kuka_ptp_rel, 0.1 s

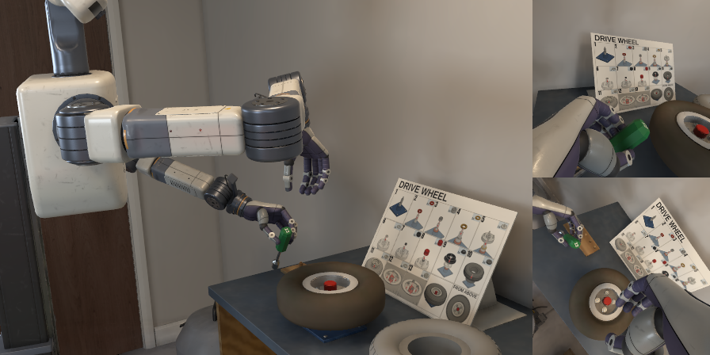R joints 90 33 -85 105 80 -82 41, 502 -69 1192, -29 -18 -94, 80 49 -34, 39, tips 15 19 125, 21 74 126, 4 74 126, -12 74 122, -28 76 109. L joints 25 57 -59 105 17 -12 94, 528 160 996, 16 -73 -66, -99 -10 -13, 24, tips 15 -29 124, 20 -67 125, 4 -67 125, -13 -66 121, -28 -64 109. Torso joints 880. Base. Camera 86 -1429 1562, 24 94 -24, 96 -26 -6

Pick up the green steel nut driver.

R: GRIP(39.6)
L: PTP_REL {A1 -6.54, A2 -2.14, A3 7.33, A4 -0.45, A5 -2.28, A6 2.57, A7 1.25}
L: GRIP(8.3)
